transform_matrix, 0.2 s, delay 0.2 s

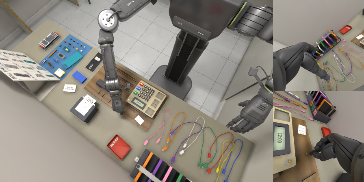R 605 -103 886, 0 0 -100, 70 71 0, 8, tips 13 29 104, 20 51 104, 6 49 105, -8 34 51, -18 33 47. L 424 332 1207, 0 0 -100, -100 0 0, 81, tips 13 10 103, 18 -89 104, 3 -90 105, -11 -90 102, -24 -88 86. Base. Camera 711 111 1738, -28 -23 -93, -58 81 -3
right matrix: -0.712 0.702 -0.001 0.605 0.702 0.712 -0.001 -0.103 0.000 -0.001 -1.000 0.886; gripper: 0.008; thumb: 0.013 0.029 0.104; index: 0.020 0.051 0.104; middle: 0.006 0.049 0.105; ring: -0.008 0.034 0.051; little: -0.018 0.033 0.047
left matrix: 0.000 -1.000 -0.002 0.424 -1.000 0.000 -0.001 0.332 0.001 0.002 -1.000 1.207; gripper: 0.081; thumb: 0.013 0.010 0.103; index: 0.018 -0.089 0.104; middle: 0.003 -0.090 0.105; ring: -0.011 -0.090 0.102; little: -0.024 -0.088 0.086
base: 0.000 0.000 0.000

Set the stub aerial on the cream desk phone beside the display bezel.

right matrix: -0.887 0.461 -0.001 0.592 0.461 0.887 -0.005 -0.104 -0.002 -0.004 -1.000 0.923; gripper: 0.000; thumb: 0.013 0.034 0.103; index: 0.019 0.049 0.104; middle: 0.005 0.045 0.103; ring: -0.008 0.035 0.050; little: -0.018 0.034 0.045
left matrix: 0.000 -1.000 -0.002 0.424 -1.000 0.000 -0.001 0.332 0.001 0.002 -1.000 1.208
